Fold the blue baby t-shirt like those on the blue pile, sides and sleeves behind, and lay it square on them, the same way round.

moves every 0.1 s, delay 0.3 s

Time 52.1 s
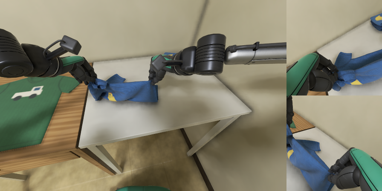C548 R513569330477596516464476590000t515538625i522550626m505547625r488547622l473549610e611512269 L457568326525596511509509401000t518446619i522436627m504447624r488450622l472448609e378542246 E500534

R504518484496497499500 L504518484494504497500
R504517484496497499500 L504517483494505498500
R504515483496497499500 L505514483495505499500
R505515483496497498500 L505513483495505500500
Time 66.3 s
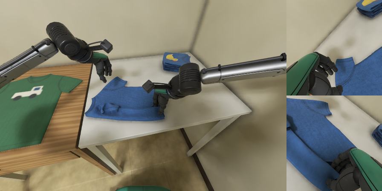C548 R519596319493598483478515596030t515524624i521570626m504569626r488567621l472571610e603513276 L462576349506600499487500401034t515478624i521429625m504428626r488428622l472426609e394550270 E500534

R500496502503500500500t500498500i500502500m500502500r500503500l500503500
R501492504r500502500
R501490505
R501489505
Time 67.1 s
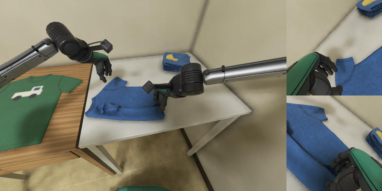C548 R520591322494599490478509597034t515522624i521572626m504572626r487572622l472575610e604511275 L462576349506600499487500401034t515478624i521429625m504428626r488428622l472426609e394550270 E500534

R500487520504500498500e493491502
R500486520504500498500
R501486520504500498500
R501486520504500498500
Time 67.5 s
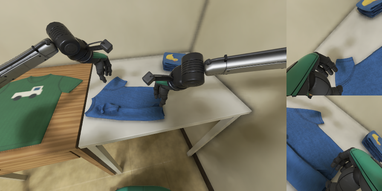C548 R520587327495600492478506597034t515522624i521572626m504572626r487572622l472575610e602509276 L462576349506600499487500401034t515478624i521429625m504428626r488428622l472426609e394550270 E500534

R500486520504500498500
R500487519503500497500
R500492512502500498500
R500497505
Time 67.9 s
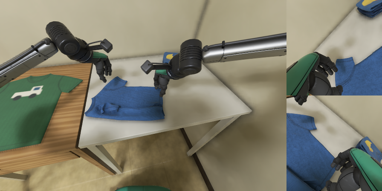C548 R521580337499600498478501598034t515522624i521572626m504572626r487572622l472575610e600507277 L462575349506600499487500401034t515478624i521429625m504428626r488428622l472426609e394549270 E500534

hold
hold
L501503488t500498500i500502500m500502500r500502500l500503500
L501506477t501494499m500502499
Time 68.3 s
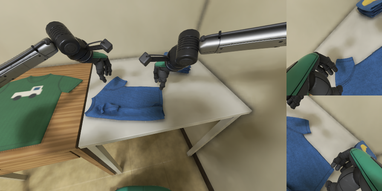C548 R521578340500600500478500598034t515522624i521572626m504572626r487572622l472575610e599506277 L462575349506600499487500401034t515478624i521429625m504428626r488428622l472426609e394549270 E500534

L501507470501501501500t500498500m500502500
L501506470t500494499i500503499m500502499r500501500
L501507471500501500500t501487497i500507498m500504499
L501507472499501500500t500502500i500500501m500500501
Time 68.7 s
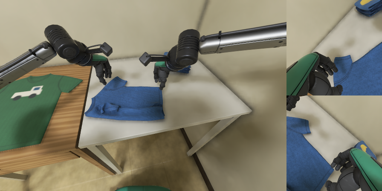C548 R521578340500600500478500598034t515522624i521572626m504572626r487572622l472575610e599506277 L462577343505600500487500401029t515475624i521430625m504430625r488429622l472428609e390550266 E500534

L501507471i500497501m500499501e489494484
L501507471499501500500t499509502i500496501
L502506471500501500500
R500500499 L502507473500502500500
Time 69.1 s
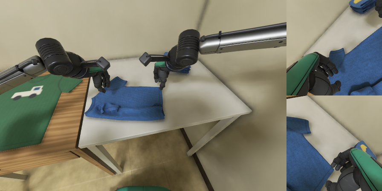C548 R521578340500600500478500598034t515522624i521572626m504572626r487572622l472575610e599506277 L463581329505600500486501401025t515472623i521432625m504431626r488430621l472428609e386549259 E500534

L501504483
hold
hold
L500500500
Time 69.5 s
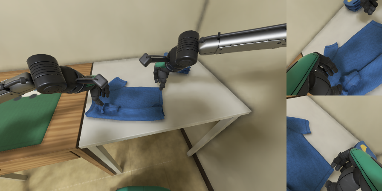C548 R521579341500600500478500598034t515522624i521572626m504572626r487572622l472575610e599506277 L463583320505600500484501401030t515476624i521431625m504431626r488430621l472428609e382548254 E500534

L500501499500499500500t500498500i500502500m500502500r500502500l500502500
L498507497500497501500t501494499m500502499
L496513495500494503500t500498500m500501500
L495517494500493504500
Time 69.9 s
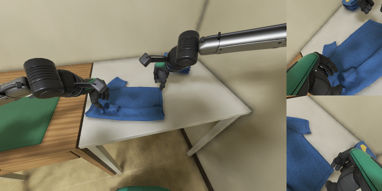C548 R521579341500600500478500598034t515522624i521572626m504572626r487572622l472575610e599506277 L463584319505600500484501401029t515476624i521431625m504431626r488430621l472429609e382548254 E500534

L496517494500493503500
L497514497500495502500
L499511498
L500509500
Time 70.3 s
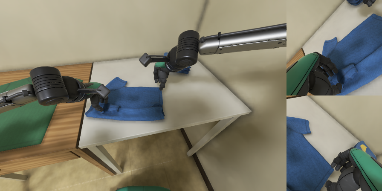C548 R521579341500600500478500598034t515522624i521572626m504572626r487572622l472575610e599506277 L462589317501600500492500400026t515473624i521433625m504432625r488432621l472430609e383550253 E500534

L501509500
L500505500
hold
hold
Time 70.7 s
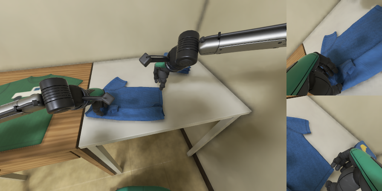C548 R521579341500600500478500598034t515522624i521572626m504572626r487572622l472575610e599506277 L461594317500600500495500400026t515474624i521433625m504432626r488432621l472430609e383552253 E500534

hold
Lt500496500i500505500m500506500r500505500l500505500
hold
Lt500496500i500505500m500506500r500505500l500505500
Lt500496500i500504500r500504500l500503500
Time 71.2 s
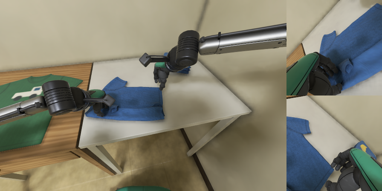C548 R521579341500600500478500598034t515522624i521572626m504572626r487572622l472575610e599506277 L461595317500600500495500400024t515473624i521433625m504433626r488433622l472431609e383552253 E500534

Lt500495499i500503499m500502499r500506500l500506500
Lt501488496i500506498m500504498r500506500l500506500
Lt501484495i499509497m500506498r500505500l501506500
Lr500503500
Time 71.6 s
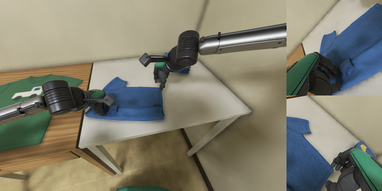C548 R521579341500600500478500598034t515522624i521572626m504572626r487572622l472575610e599506277 L461595317500600500495500400013t515467624i521439625m504439625r488440622l472437609e383552253 E500534

hold
Lt501495498i500504499r500502500l500501500
Lt501493498i500506499m500501500l500501500
Lt501492497m500502500r500502500
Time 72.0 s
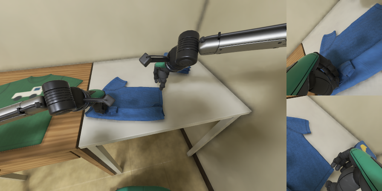C548 R521579341500600500478500598034t515522624i521572626m504572626r487572622l472575610e599506277 L461595317500600500495500400000t516458622i521444625m504445624r488446622l473444609e383552253 E500534

Li500507498l500502500
Lt501491497i500508498m500502500r500502500l500502500
Lm500502500l500502500
Lt501490497r500502500
Li499509497m500502499r500502500l500502500
Lt501489496m500502499
L500498502
L501495505r500501500l500501500
L501491507i499510496m500501500
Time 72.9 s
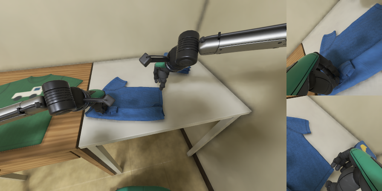C548 R521579341500600500478500598034t515522624i521572626m504572626r487572622l472575610e599506277 L461595317500600500495500400000t515457622i521444625m504448623r488449622l472447609e383552253 E500534

L501490508
L501490508
L501491508
L501492506
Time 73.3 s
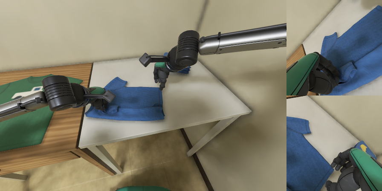C548 R521579341500600500478500598034t515522624i521572626m504572626r487572622l472575610e599506277 L461592319500600500495500400000t515456622i521444625m504449623r488450622l472448609e384552255 E500534

hold
hold
hold
hold
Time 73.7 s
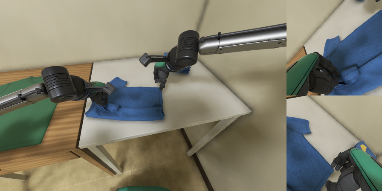C548 R521579341500600500478500598034t515522624i521572626m504572626r487572622l472575610e599506277 L462589322500600500495500400000t515456622i521444625m504449623r488450622l472448609e385552257 E500534

hold
L500499505498500500500
L500498511496500500500
L500498514496500500500
L499498514496500500500
L499498513496500500500
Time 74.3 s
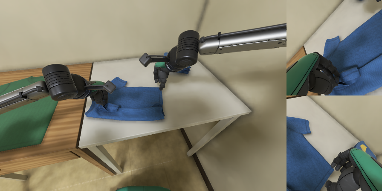C548 R521578341500600500478500598034t515522624i521572626m504572626r487572622l472575610e599506277 L462589324500600496495496400000t515456622i521444625m504449623r488450622l472448609e386552259 E500534

L500498513496501500500
L501502512497501500500e506499510
L500505512497500500500
L500508512496500500500
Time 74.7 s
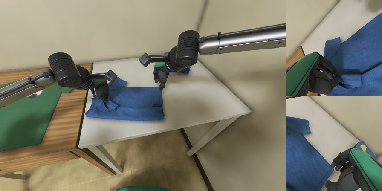C548 R521579341500600500478500598034t515522624i521572626m504572626r487572622l472575610e599506277 L462588329500600491494491401000t515456622i521444625m504449623r488450622l472448609e389553263 E500534

L500508512496500500500
L500508511496500500500
L500507510496500501500
L500504507
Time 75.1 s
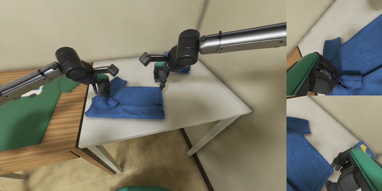C548 R521578340500600500478500598034t515522624i521572626m504572626r487572622l472575610e599506277 L462591334500599486494486401000t515456622i521444625m504449623r488450622l472448609e392553266 E500534

hold
hold
hold
hold
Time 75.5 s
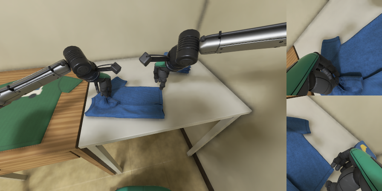C548 R521578340500600500478500598034t515522624i521572626m504572626r487572622l472575610e599506277 L462593336499598482494482402000t515456622i521444625m504449623r488450622l472448609e394554269 E500534

L500500501493499500500
L501500501487499500500
L501499502483500501500
L501499501483500501500
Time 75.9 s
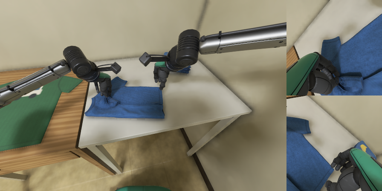C548 R521578340500600500478500598034t515522624i521572626m504572626r487572622l472575610e599506277 L462593336499598479495479402000t515456622i521444625m504449623r488450622l472448609e395554270 E500534

L501499501483500501500
L501500501484500501500
L501500501484500501500
L501500501483500501500
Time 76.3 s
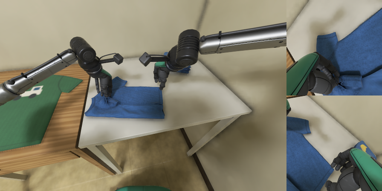C548 R521578340500600500478500598034t515522624i521572626m504572626r487572622l472575610e599506277 L462592336498590456495456410000t515456622i521444625m504449623r488450622l472448609e401553276 E500534

L501500501483500501500
L501500501485500501500
L500500501490500501500t502496498i500505498m500497501r500496500l499496501
L500499501t501507501i500497499m500490501r500492500l499492500
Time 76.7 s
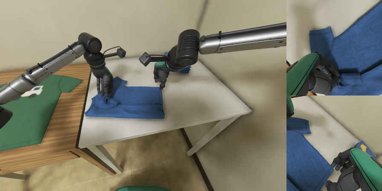C548 R521578340500600500478500598034t515522624i521572626m504572626r487572622l472575610e599506277 L462592336497577436496436424000t515456622i521444625m504449623r488450622l472448609e410553283 E500534

L500499501t500515502i500491500m500487501r500488500l500485500
L500499501t500517502i500489500m500488501r500492499
Lt500511502i500492501r500490500
L500500501l501496500
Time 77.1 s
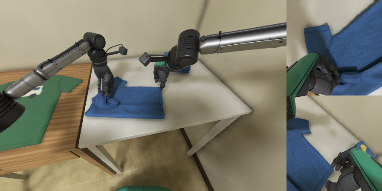C548 R521578340500600500478500598034t515522624i521572626m504572626r487572622l472575610e599506277 L463592336496570429497429430012t515466623i521438625m504439624r488441622l472437609e414552285 E500534

L500500501t500501500
L500499502501500500500t500501500i500499500m500498500r500497500l500497500
L500496504505500499500t500503500i500498500m500497500r500497500l500497500
L501494507510500499500l500497500e492495496
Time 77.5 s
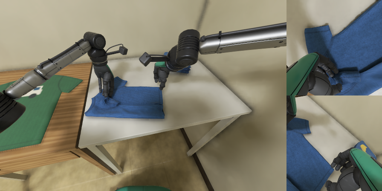C548 R521578340500600500478500598034t515522624i521572626m504572626r487572622l472575610e599506277 L462592337496571429497429429025t515473625i521433626m504434625r488433622l473432609e414552285 E500534

L501493508512500499500
L500493508512500500500
L500494507512500500500
L501493508512500499500
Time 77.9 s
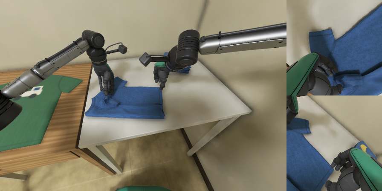C548 R521579341500600500478500598034t515522624i521572626m504572626r487572622l472575610e599506277 L463590340497579439496439421030t515476625i521431626m504431625r488430622l473428609e411551284 E500534

L501491508514500499500
L501490507515500499500
L501489507516500499500
L501489507516500499500
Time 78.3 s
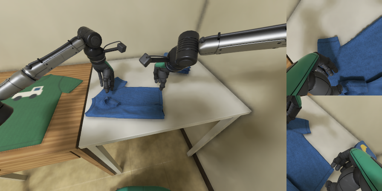C548 R521579341500600500478500598034t515522624i521572626m504572626r487572622l472575610e599506277 L463588344498588453495453412030t515476625i521431626m504431625r488430622l473428609e408551282 E500534

L501489507516500499500
L500490506515500499500
L500493504510500499500
hold
